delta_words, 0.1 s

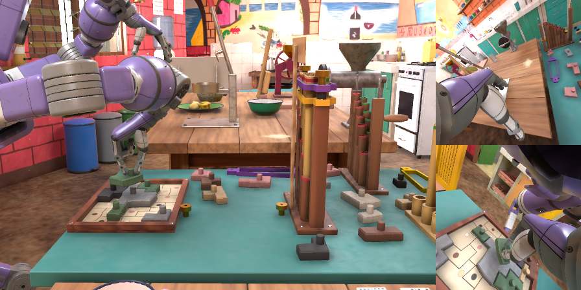R -206 275 959, 0 100 0, -98 0 -21, 2, tips 15 34 124, 16 59 126, 7 45 63, -10 43 56. L -206 34 1334, 0 100 0, -88 0 -47, 96, tips 15 12 123, 21 -106 124, 4 -106 125, -13 -107 122. Base. Camera 1128, 0 22 97, 100 1 0

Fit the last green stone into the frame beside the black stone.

R left 19 up 1 away 4 ccw 17 close 2t501514496i502487496m500500500r500499500 L right 0 B500500500
